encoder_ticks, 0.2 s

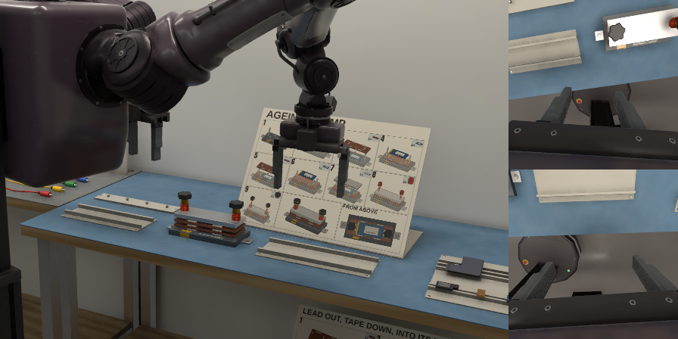R joints -31 128 28 121 -65 22 127, 410 -297 202, 0 0 -100, 31 -95 0, 110. L joints 128 33 -120 127 -65 20 2, 375 113 199, 1 0 -100, 2 -100 0, 60. Torso joints 731. Base. Camera -566 -924 549, 76 59 -27, 62 -78 4
1696,3499,2364,3430,1309,2295,3494,110,3502,2419,684,3488,1307,2275,2065,60,731,0,0,2048

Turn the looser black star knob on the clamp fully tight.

1696,3499,2364,3430,1309,2295,3494,110,3505,2422,687,3493,1304,2281,2068,60,731,0,0,2048
